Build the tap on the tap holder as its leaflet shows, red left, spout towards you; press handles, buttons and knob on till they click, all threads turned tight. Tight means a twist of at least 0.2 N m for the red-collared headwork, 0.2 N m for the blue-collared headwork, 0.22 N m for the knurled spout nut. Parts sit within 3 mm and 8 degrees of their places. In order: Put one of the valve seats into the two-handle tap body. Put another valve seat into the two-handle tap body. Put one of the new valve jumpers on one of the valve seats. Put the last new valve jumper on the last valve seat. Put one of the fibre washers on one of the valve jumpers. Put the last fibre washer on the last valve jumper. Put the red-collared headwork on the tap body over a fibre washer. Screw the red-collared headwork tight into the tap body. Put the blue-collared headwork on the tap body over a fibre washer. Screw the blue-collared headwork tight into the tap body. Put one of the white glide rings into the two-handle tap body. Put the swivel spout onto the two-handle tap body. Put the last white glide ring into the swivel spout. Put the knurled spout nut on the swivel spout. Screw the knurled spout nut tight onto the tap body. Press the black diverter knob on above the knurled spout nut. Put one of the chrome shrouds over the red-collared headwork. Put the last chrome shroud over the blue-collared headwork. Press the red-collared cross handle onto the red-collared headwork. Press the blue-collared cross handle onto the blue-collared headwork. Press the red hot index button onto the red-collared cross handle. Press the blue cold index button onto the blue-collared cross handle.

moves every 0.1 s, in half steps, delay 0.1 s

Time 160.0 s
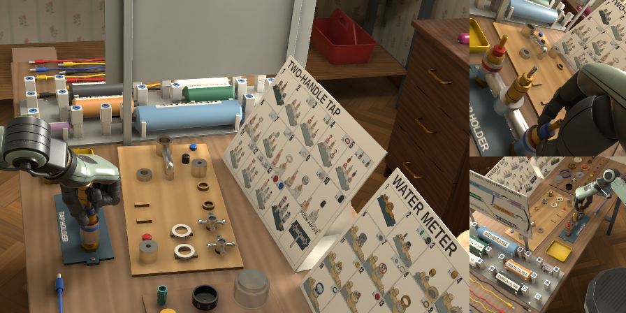C533 R447708508503600504566495575010t516535649i525573651m508554584r487550574e346671486

Rt506501500i496501500
Rt503498499i498503499
Rt502496499i499505499
Rt498497499i502503499
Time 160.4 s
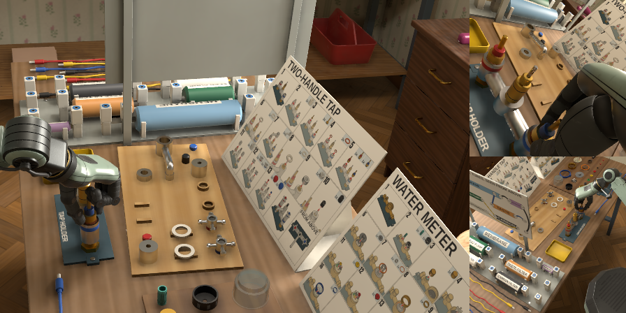C533 R447708508503600504566495575013t521533649i521576650m508554584r487550574e346671486

Rt491500500i509501500
Rt484505500i515496500
Rt483509500i516492500
Rt490510500i510491500
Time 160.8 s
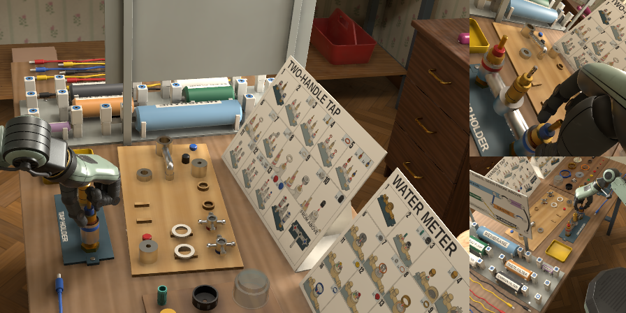C533 R447708508503600504566495575010t507535649i535575650m508554584r487550574e346671486

Rt501512500i500489499
Rt510514499i493485497
Rt513515498i491484495
Rt514510499i493489496
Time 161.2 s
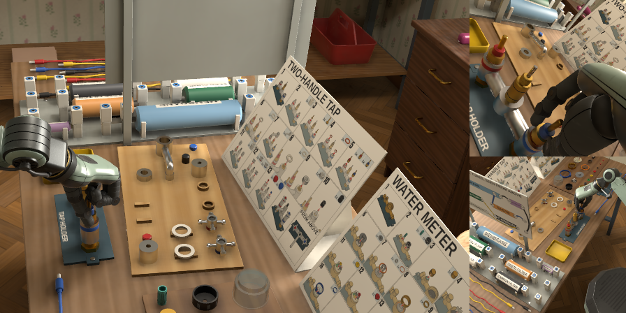C533 R447708508503600504566495575000t505542649i537567650m508554584r487550574e346671486

Rt514509498i493489495
Rt515510498i493489495
Rt516511497i493489495
Rt516512496i492488494
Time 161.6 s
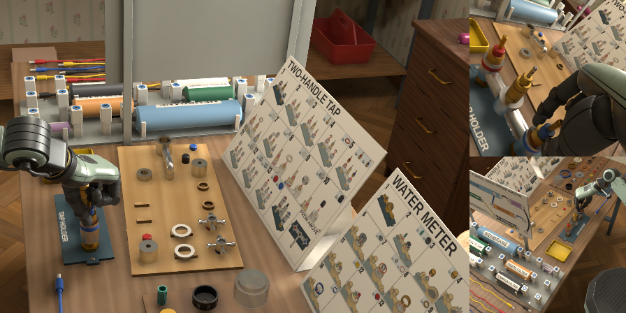C533 R447708508503600504566495575004t507539649i533569651m508554584r487550574e346671486

Rt517514495i493487494
Ri494486494
Rt513517495i496485495
Rt511518495
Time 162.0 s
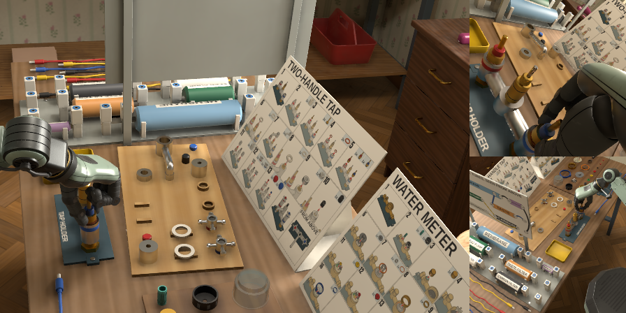C533 R447708508503600504566495575010t517535649i523573651m508554584r487550574e346671486

Rt504500500i497502500
R500500500t503497499i499505499
Rt500496499i500504499
Rt494498499i506502499
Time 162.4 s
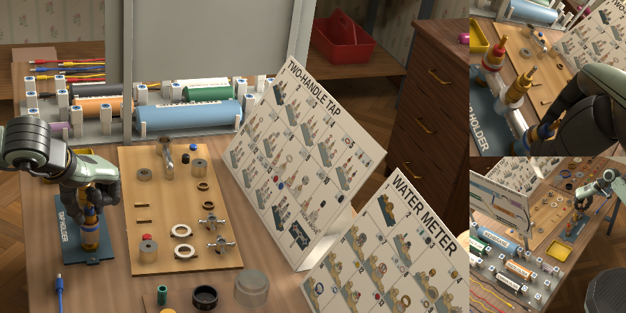C533 R447708508503600504566495575015t521532648i521577650m508554584r487550574e346671486

Rt486502500i512498500
Rt483508500i516493500
Rt487510500i513491500
Rt496511500i504490500
